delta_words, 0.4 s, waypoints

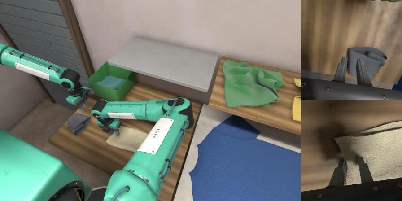R -206 792 450, 13 99 -4, 95 -14 -30, 27. L -369 693 553, 1 100 -1, -40 0 -91, 20. Base. Camera 808, -1 75 66, 100 1 0

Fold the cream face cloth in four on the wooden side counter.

R left 1 down 2 tipaway 0 close 8 L left 1 away 1 B500500500
